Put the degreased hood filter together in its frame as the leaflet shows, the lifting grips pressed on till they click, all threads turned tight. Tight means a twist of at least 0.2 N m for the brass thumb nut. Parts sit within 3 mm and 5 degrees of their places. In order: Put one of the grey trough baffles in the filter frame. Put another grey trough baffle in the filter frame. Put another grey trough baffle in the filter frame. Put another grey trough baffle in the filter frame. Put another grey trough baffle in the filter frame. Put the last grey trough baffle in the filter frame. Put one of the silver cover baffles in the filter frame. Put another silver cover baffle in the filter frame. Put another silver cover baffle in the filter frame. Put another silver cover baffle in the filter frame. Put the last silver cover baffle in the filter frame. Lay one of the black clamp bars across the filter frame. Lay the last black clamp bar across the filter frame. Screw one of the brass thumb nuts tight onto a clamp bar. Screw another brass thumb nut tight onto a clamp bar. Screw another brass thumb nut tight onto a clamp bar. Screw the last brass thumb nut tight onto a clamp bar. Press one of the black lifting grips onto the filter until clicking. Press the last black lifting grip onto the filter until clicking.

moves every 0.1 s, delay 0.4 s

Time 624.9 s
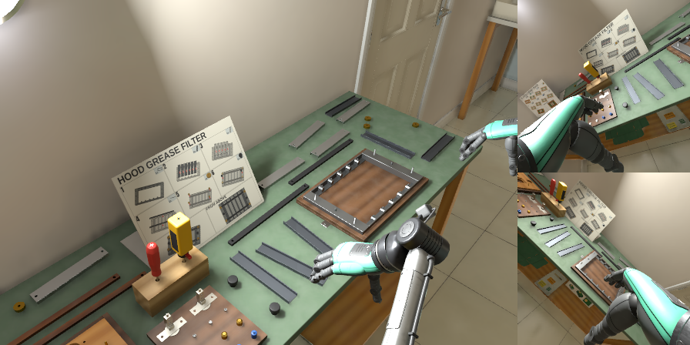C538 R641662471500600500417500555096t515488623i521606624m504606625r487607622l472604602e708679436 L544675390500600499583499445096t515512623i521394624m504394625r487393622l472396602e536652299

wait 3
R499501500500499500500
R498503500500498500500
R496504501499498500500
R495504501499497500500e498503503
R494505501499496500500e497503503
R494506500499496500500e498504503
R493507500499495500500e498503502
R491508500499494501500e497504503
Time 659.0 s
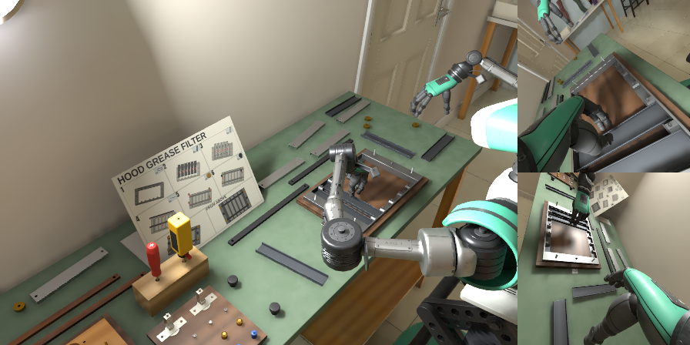C538 R654701598500600500401500487096t515488623i521606624m504606625r487607622l472604602e739678554 L578730525497600498432497427010t516467625i524442626m506441626r490459558l478459553e547688428

L455500446500496499500r500500502l500500501e508498450
L455499447500496499500r500500502e511495453
L454501446499497499500r500500502
L454501446499497500500r500500502
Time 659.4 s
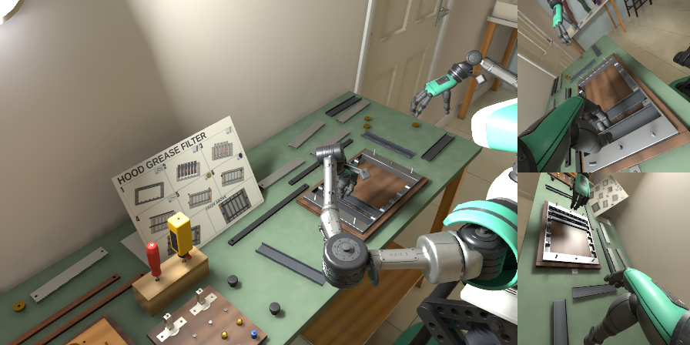C538 R654701598500600500401500487096t515488623i521606624m504606625r487607622l472604602e739678554 L564721509497600499435498424008t515465625i523442626m506441626r490459562l479461558e546684410

L454504446499497500500
L457509449500497499500
L464518458500497499500r500500501
L475525470
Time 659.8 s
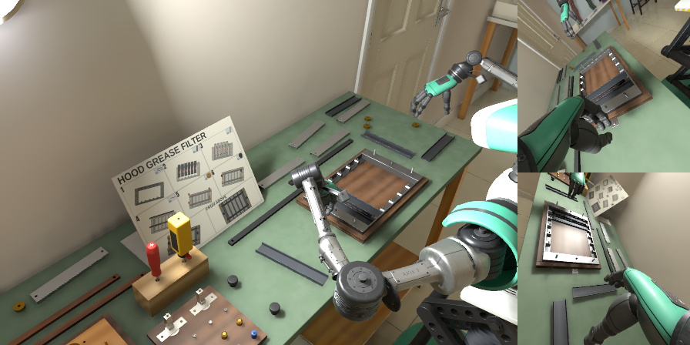C538 R654701598500600500401500487096t515488623i521606624m504606625r487607622l472604602e739678554 L546721487499600500439499421008t515465625i523442626m506441626r490459564l478461559e550683390

L487524485
L496518495
L500509500
hold
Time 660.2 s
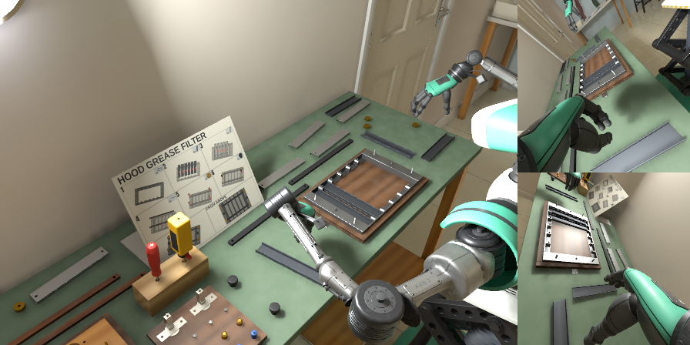C538 R654701598500600500401500487096t515488623i521606624m504606625r487607622l472604602e739678554 L529725467500600501443500418008t515465625i523442626m506441626r490459566l479461559e556682379

hold
hold
hold
L500500500t500503500i500497500m500497500
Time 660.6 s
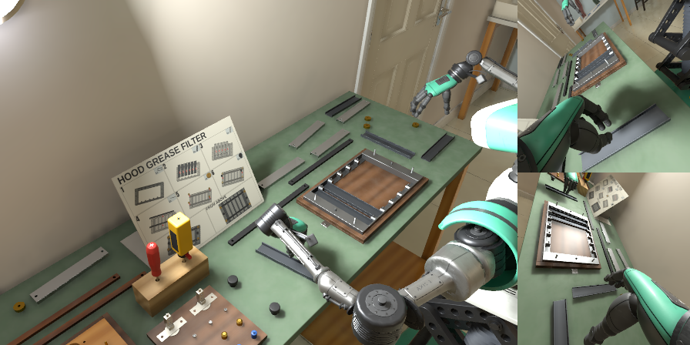C538 R654701598500600500401500487096t515488623i521606624m504606625r487607622l472604602e739678554 L526733463500600500443500418008t515465625i523442626m506441626r490459566l479461559e557683377

L501502500t500504500i500496500
L501504500
L501504500
L501504500
L501505500
L501505500
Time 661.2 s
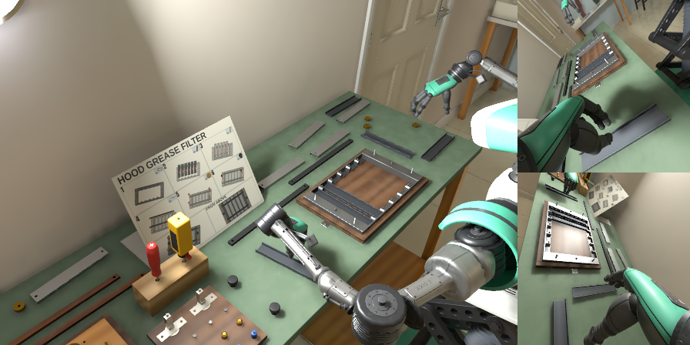C538 R654701598500600500401500487096t515488623i521606624m504606625r487607622l472604602e739678554 L526733463500600500443500418013t515467625i523439626m506439626r490459566l479461559e557683377

L500505500
L500506500
L500506500
L500506500
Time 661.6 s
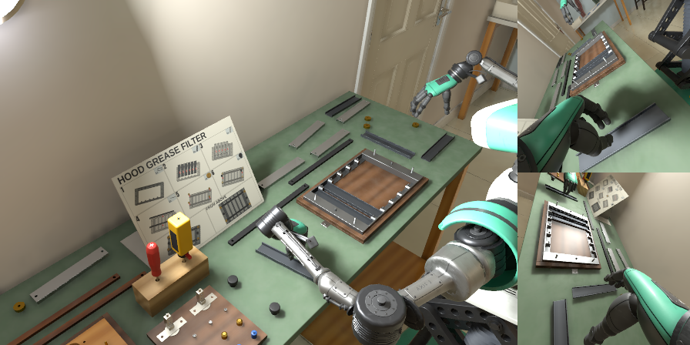C538 R654701598500600500401500487096t515488623i521606624m504606625r487607622l472604602e739678554 L526735464500600500443500418016t515469625i524438626m506438626r490459566l479461559e557684377

L500505500
L500506500
L500505500
L500506500
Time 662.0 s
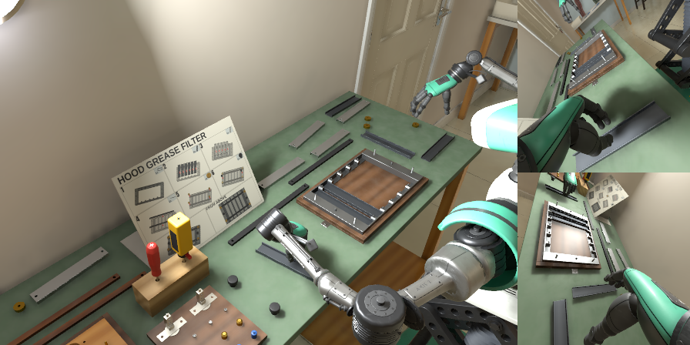C538 R654701598500600500401500487096t515488623i521606624m504606625r487607622l472604602e739678554 L526737464500600500443500418016t515469625i523438626m506438626r490459566l479461559e557684377

L500500500
hold
Lt501500500
hold
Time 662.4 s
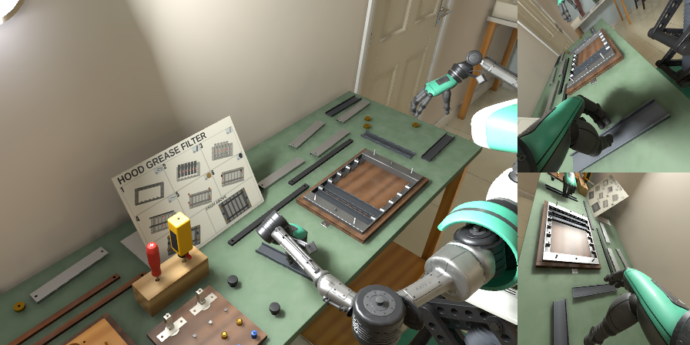C538 R654701598500600500401500487096t515488623i521606624m504606625r487607622l472604602e739678554 L526739464500600500443500418016t515469625i524438626m506438626r490459566l479461559e557684378

hold
hold
Lt500495500i500506500m500506500
hold
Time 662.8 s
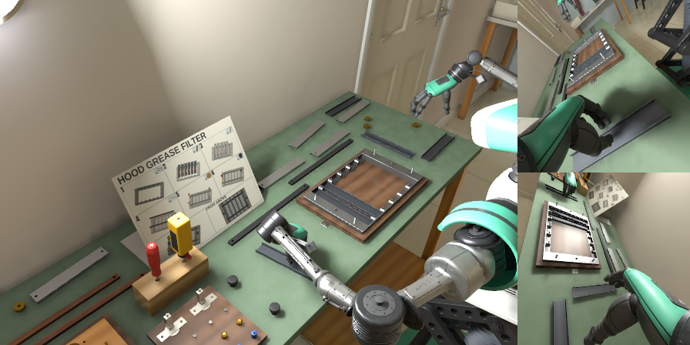C538 R654701598500600500401500487096t515488623i521606624m504606625r487607622l472604602e739678554 L526739464500600500443500418016t515469625i523438626m506438626r490459566l479461559e557684378

Lt500494500i500506500m500506500
Lt500495500i500506500m500507500
Lt500495500i500506500
Lt500494500m500502499
L500500499t500497499i499503499m500503498
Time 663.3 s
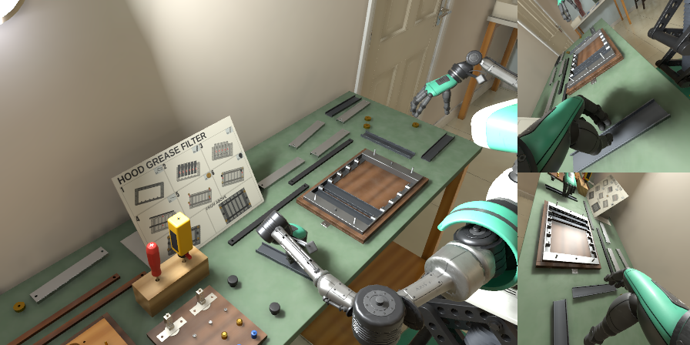C538 R654701598500600500401500487096t515488623i521606624m504606625r487607622l472604602e739678554 L526739464500600500443500418008t515466625i524442626m506443626r490459566l479461559e557684378

Lt501493497i499504498m499505497r500500498l500500499
Lt501490496i499506497m499507497r500500497l501500497
Lr500500497
Lr500500497l501499498
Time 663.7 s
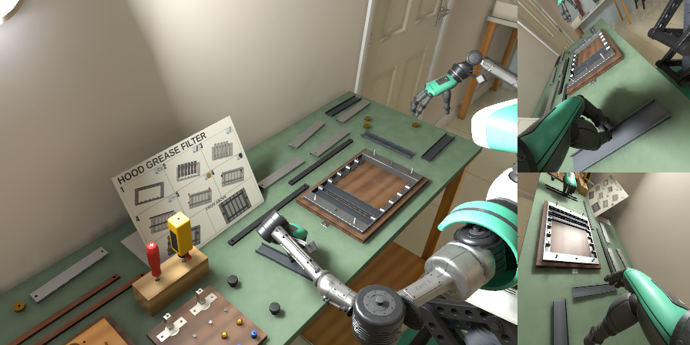C538 R654701598500600500401500487096t515488623i521606624m504606625r487607622l472604602e739678554 L526739464500600500443500418000t515462625i524447626m507447627r490459566l479461559e557684378

Lr500500497l500500498
L500497500r500500497l500500498
L500491500
L502479503r500500497l500499498
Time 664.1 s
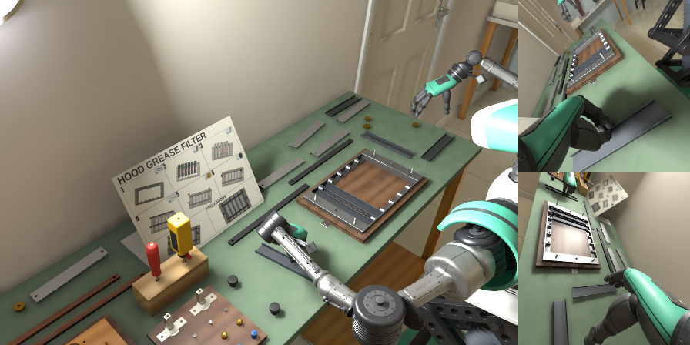C538 R654701598500600500401500487096t515488623i521606624m504606625r487607622l472604602e739678554 L526739464500600500443500418000t515461625i524448625m506448626r490459563l479461557e557684377

L507466507
L515461518500501500500
L528466532500502500500t501489497r500499498l500499498
L538477544499503500500
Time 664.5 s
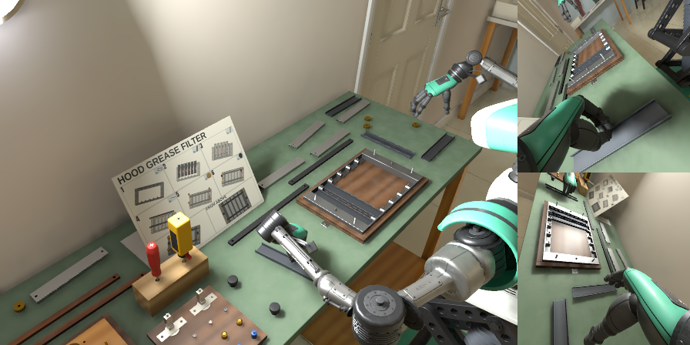C538 R654701598500600500401500487096t515488623i521606624m504606625r487607622l472604602e739678554 L526738464500600500443500418000t515461625i524449625m506449626r490460560l479460554e557684377

L543488550499503500500
L544496552500503500500t501489496r499498499e486504534
L545498552500504500500e487504537
L545499551500504500500e488503542
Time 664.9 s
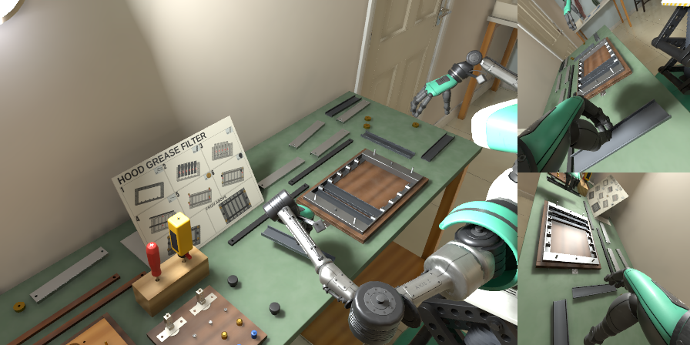C538 R654700598500600500401500487096t515488623i521606624m504606625r487607622l472604602e739678554 L532724470499600500442500419000t515461625i524449625m506449626r490459557l478459552e555683380

L545500551500504500500
L545500552500503500500
L545500552500503500500
L545500551501503500500e500500554
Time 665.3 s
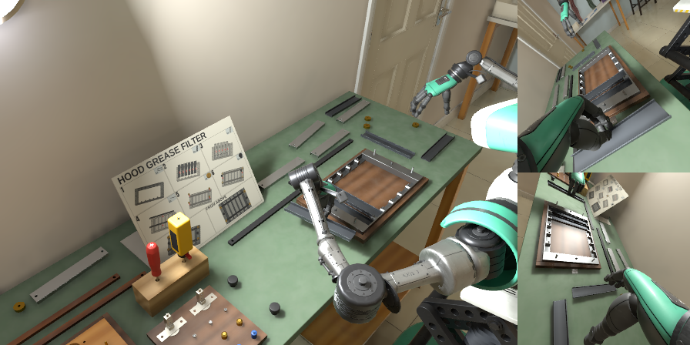C538 R654701598500600500401500487096t515488623i521606624m504606625r487607622l472604602e739678554 L549721491499600499438498421000t515461625i524449625m506449626r490457556l478458551e549685394

L544500551501503500500e504498555
L542503548500503500500e508499553
L538508543500503501500e511502548
L528512532e511504535
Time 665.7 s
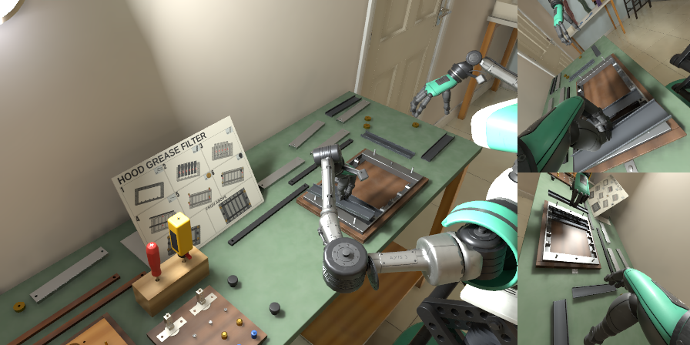C538 R654701598500600500401500487096t515488623i521606624m504606625r487607622l472604602e739678554 L568721512499600497434497425000t515461625i524449625m506449626r490457556l478458551e546687414

L515515518501501500500e507506518
L504513506
L500508500
hold
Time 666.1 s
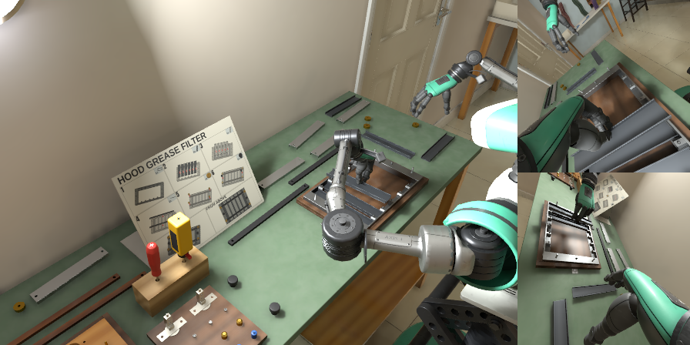C538 R654701598500600500401500487096t515488623i521606624m504606625r487607622l472604602e739678554 L585723531499600496431496428000t515461625i524449625m506449626r490457556l478458551e549687436

hold
hold
L500500500501500501500
L500502500501501502500
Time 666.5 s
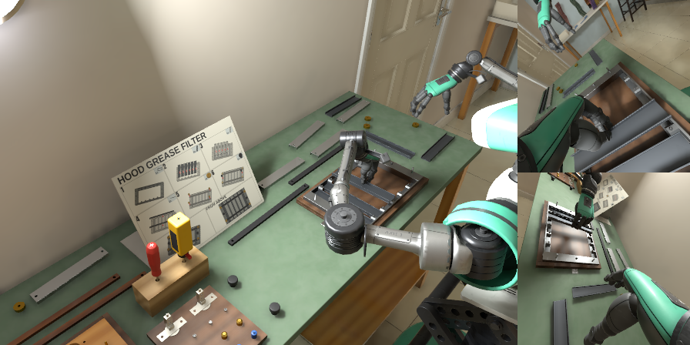C538 R654701598500600500401500487096t515488623i521606624m504606625r487607622l472604602e739678554 L589728536499600497430497428000t515461625i524449625m506449626r490457556l478458551e551689441

L500503500501501502500
L500503500501501502500
L500503500501500502500
L500504500
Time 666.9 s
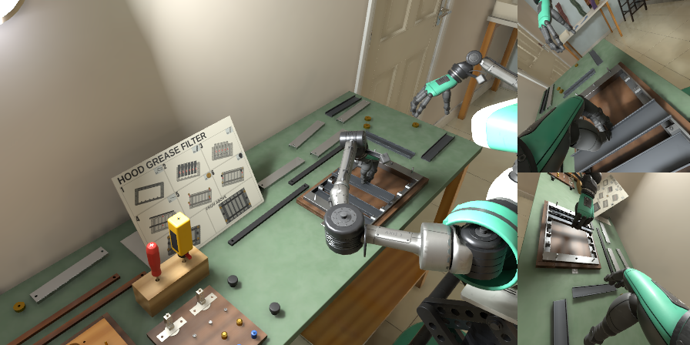C538 R654701598500600500401500487096t515488623i521606624m504606625r487607622l472604602e739678554 L589728536498600498430497428000t515461625i524449625m506449626r490457556l478458551e551689441

L500505500
L500505500
L500505500
L501505500
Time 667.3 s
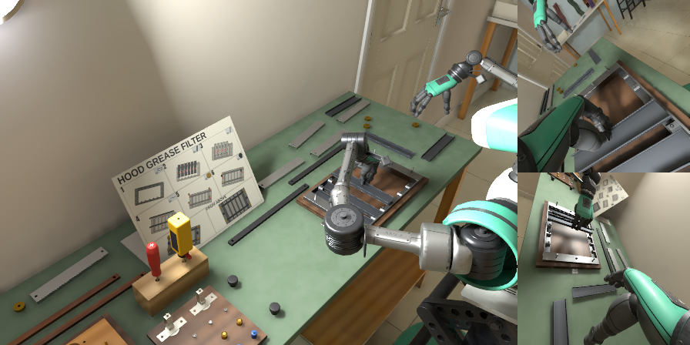C538 R654701598500600500401500487096t515488623i521606624m504606625r487607622l472604602e739678554 L589729536495600499430496429000t515461625i524449625m506449626r490457556l478458551e551689441

L501505499
L500505499
L499505499
L500505500
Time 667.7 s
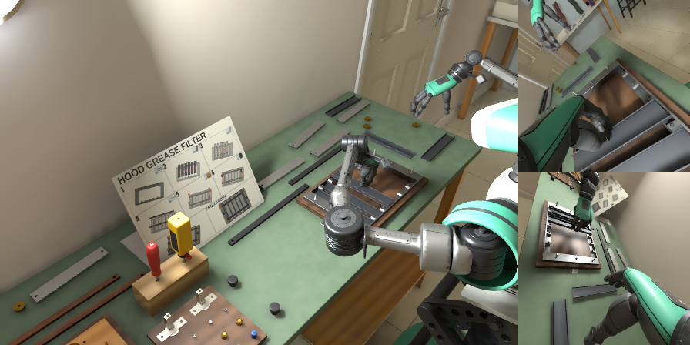C538 R654701598500600500401500487096t515488623i521606624m504606625r487607622l472604602e739678554 L589731536495600499430496429000t515461625i524449625m506449626r490457556l478458551e551690440

L500505500t502488496m500505498
L500505500
L500505500
L500504500
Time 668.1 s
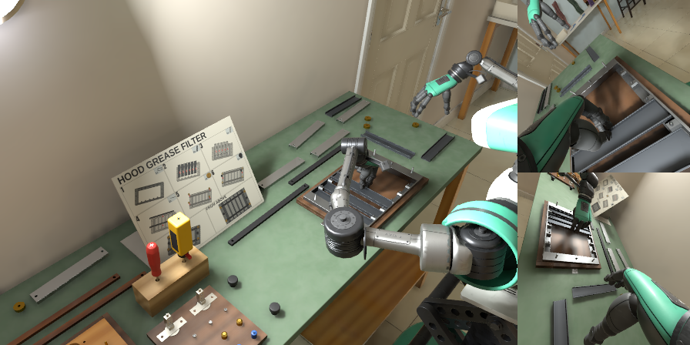C538 R654701598500600500401500487096t515488623i521606624m504606625r487607622l472604602e739678554 L589734536495600499430496429000t515461625i524449625m506449626r490457556l478458551e551691440

L500504500
L500504500
L500499500
hold
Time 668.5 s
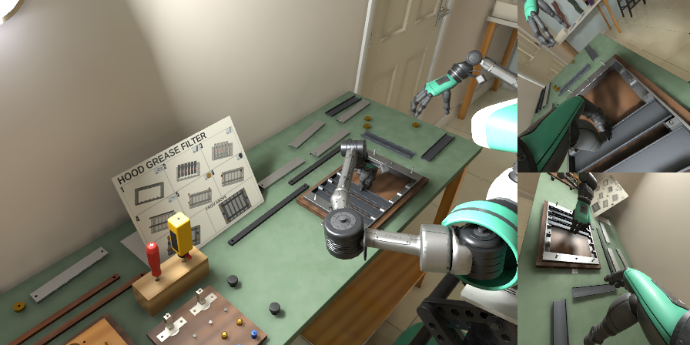C538 R654701598500600500401500487096t515488623i521606624m504606625r487607622l472604602e739678554 L589736536495600499430496429000t515461625i524449625m507448626r490457556l478458551e551692440

hold
hold
hold
hold
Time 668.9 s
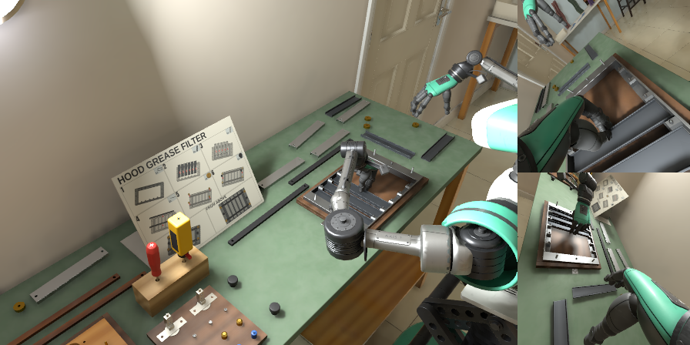C538 R654701598500600500401500487096t515488623i521606624m504606625r487607622l472604602e739678554 L589737536495600499430496429000t515461625i524449625m507448626r490457556l478458551e551692440

hold
Rr500499500
Ri501500500m501500500r500482501l500495503
Ri502500500r501452490l503467506
Ri502500500m502500500r502439461l507440489
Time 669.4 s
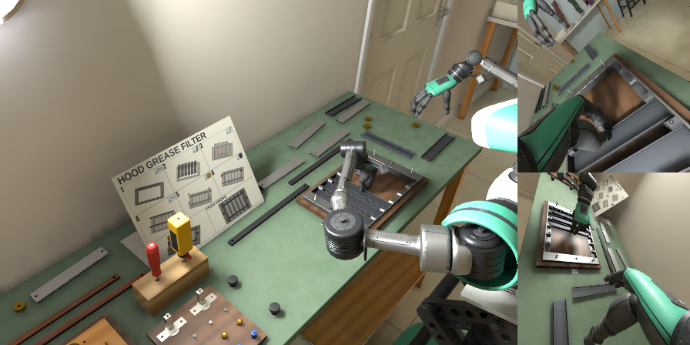C538 R654701598500600500401500487096t515488623i521606624m504606625r487607622l472604602e739678554 L589736536495600499430496429000t515461625i524448625m507448626r490457556l478458551e551692440

Rr502459450l507445459
Rr501485464l502474455
Rr501498482l501496472
Rl500501491
Rt500502501i500495501m500498500r500500495l501500496 L500500499t501490497i498504499m499504498
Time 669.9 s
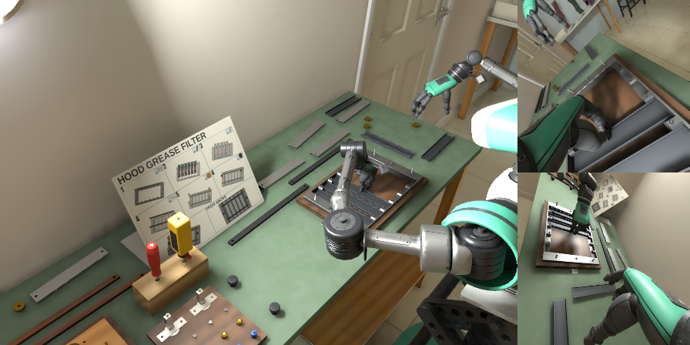C538 R654701598500600500401500487096t515488623i523605624m505606625r488555607l476566607e739678554 L589737536495600499430496429000t515461625i524448625m507448626r490457556l478458551e551692440

Rt500507501i500489501m500492500 Lt500496499i499501500m500501500
Rt500511501i500486501m500488500l500500499 Lt500501500i500500499m500499500
Rt500513501i501488500m500488500 Lt500501500i501499500m500499500
Rt500512500i501489500m500488500 Lt500502500i501498500m500498500
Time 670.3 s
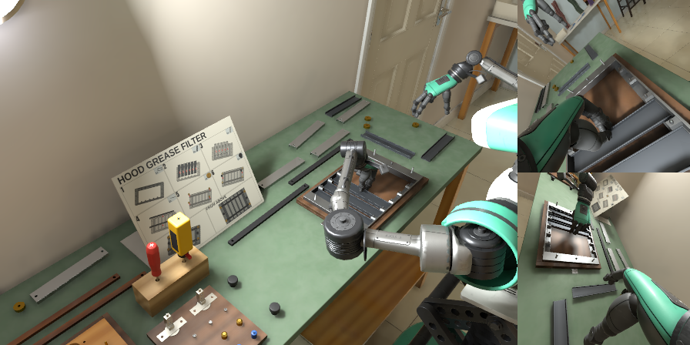C538 R654701598500600500401500487096t515488623i523606624m506606625r490540568l479539561e739678554 L589737536495600499430496429000t515461625i524448625m507448626r490457556l478458551e551692440

Rt500512500i500489500m500488500 Lt500502500i500497500m500497500
Rt500512500i500489500m500488500 Lt500504500i500495500m500495500r500500501l500500501
Rt500512500i500488500m500488500 Lt500504500i499496500m500495499r500502504l501502503
Rt500510500i500488500m500488500 Lt500504499r500501503l501502505
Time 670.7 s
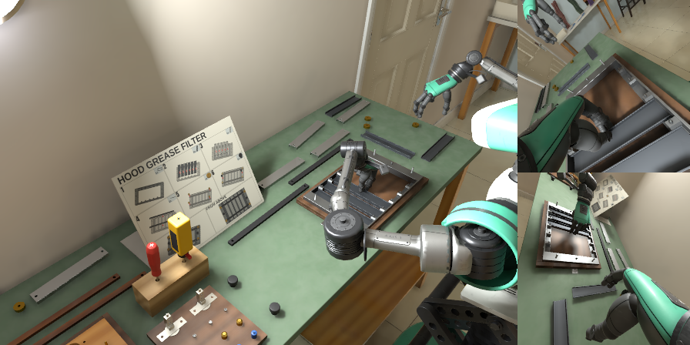C538 R654701598500600500401500487078t515499624i523590626m506594625r490540566l478539559e739678554 L589737536495600499430496429001t515463625i524447625m507447626r490457556l478458551e551693440

Rt500509500i500487500m500488500 Lt500502500r500501506l500501503
Rt500510500i500494500m500488500 Lt500499500m499500500
Rt500510500i500495500m500495500 Lt500497500r500500503l500500502
Rt500504500m500495500 Lr500500502
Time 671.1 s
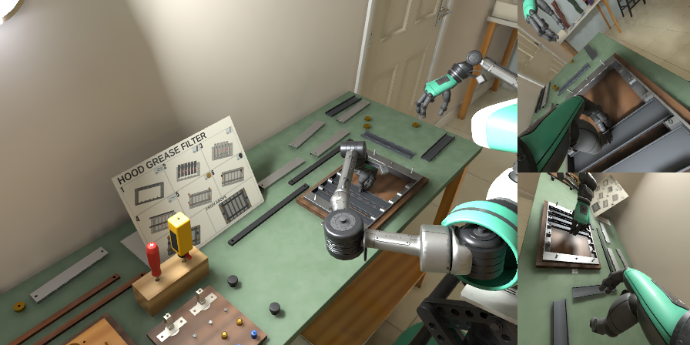C538 R654701598500600500401500487048t515514625i524576626m506579625r490540566l478539559e739678554 L589737536495600499430496429009t515466625i524443625m507442626r490458558l478459552e551693440

Rt500505500 Lr500500502
Rt500507498i499496498m500496498 Ll500500502
Rt500502500i500499500m500499500 Lr500501501
Rt499500500 Lr500501501
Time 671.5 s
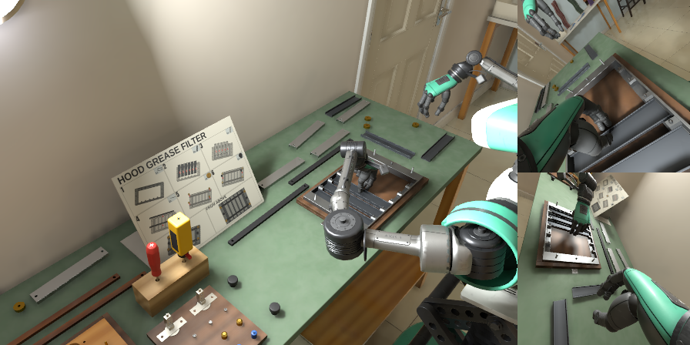C538 R654701598500600500401500487026t515525625i524565626m506565626r490540566l478539559e739678554 L589737536495600499430496429011t515467624i524442625m507441625r490459563l478460556e551693440

Rt500499501 L501499500l501500501
hold
L500493500
L499486499
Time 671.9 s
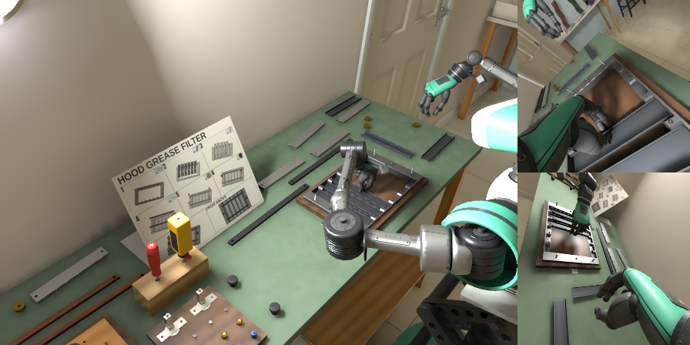C538 R654701598500600500401500487016t515531624i524562626m506562625r490540566l478539559e739678554 L589737536495600499430496429009t515465624i524442625m506441625r490460566l478460559e551693440

L497472496501499500500
L492462491500498500500l500501500
L480461478500495499500
L467470464500491499500e488487458
R495502500500497500500 L458480453500489499500e488490444
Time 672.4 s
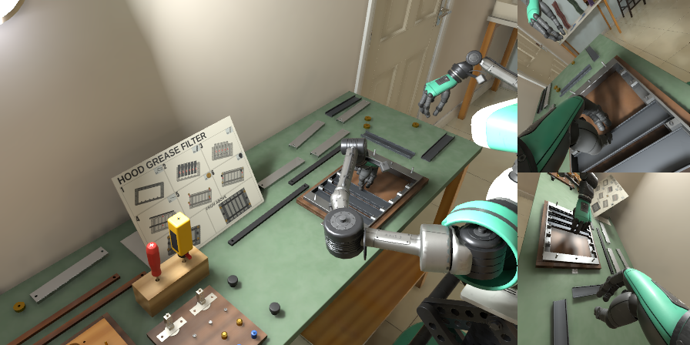C538 R654701598500600500401500487016t515532625i524562626m506562626r490540566l478539559e739678554 L588733536495600499430496429009t515465624i524442625m506441625r490460566l479460559e551692440

R489506500500494500500 L455485450500488499500e493493441
R478513502500488500500 L455490450499488499500e498496442
R468519505500482500500 L454490450499488499500e503495443
R458526506500475500500 L455492450499488499500e507495444
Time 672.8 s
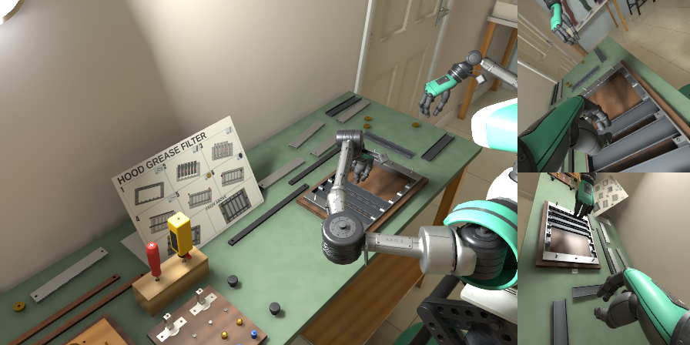C538 R654701598500600500401500487016t515532625i524562626m506562626r490540566l478539559e739678554 L579719526495600500437497423008t515465624i524442625m506441625r490460566l478461559e548686431

R452529506501472500500 L454491450500488499500e510494449
R451533506501471500500 L454491450500488499500e513493452
R454535506501473499500 L454490449500488499500
R464536504501479500500 L455489450500488499500
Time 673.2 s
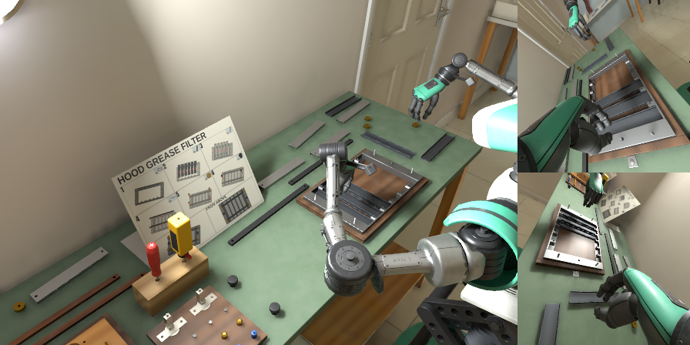C538 R644707599500600499405500468016t515532625i524562626m506562626r490540566l478539559e731681560 L561714505497600500450498413008t515465624i524442625m506441625r490460566l478461559e546684407

R477538502501486500500 L456490450500489499500
R490531501 L456490450499489499500
R497521501501498500500 L456489450499488499500
R500510500 L460491454500489499500
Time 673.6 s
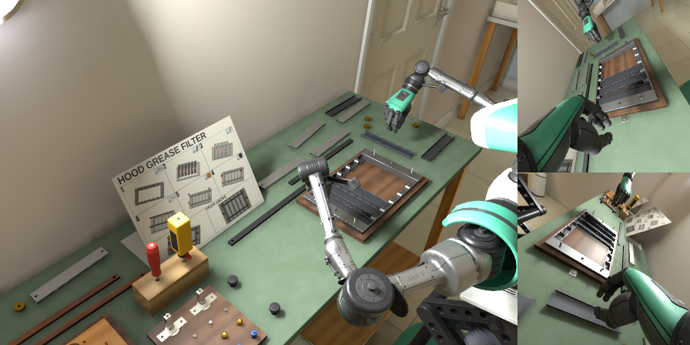C538 R625720602500600499425500434016t515532625i524562626m506562626r490540566l478539559e705687568 L542711485498600500466500406008t515465624i524442625m506441625r490460566l478461559e552681387

L465492460500491500500
L474495471500493500500
L483496482499495500500
L492498491
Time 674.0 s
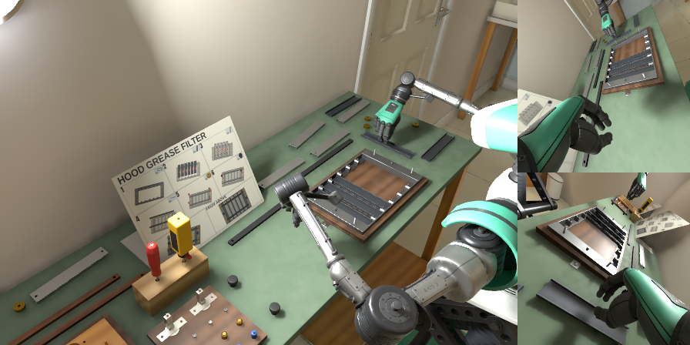C538 R621731602500600500431500427016t515532625i524562626m506562626r490540566l478539559e696691568 L525707465500600500481500402008t515465624i524442625m506441625r490460566l478461559e559679374

hold
hold
hold
R500500500
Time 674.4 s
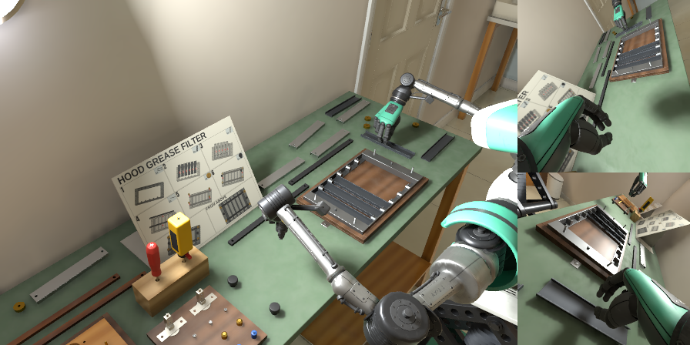C538 R621732602500600500431500427016t515532625i524562626m506562626r490540566l478539559e696692567 L515705455500600501490501401008t515465624i524442625m506441625r490460566l478461559e562678370

R500502501
R500503501499500500500
R500504501
R500504501
R500505501
R501505500
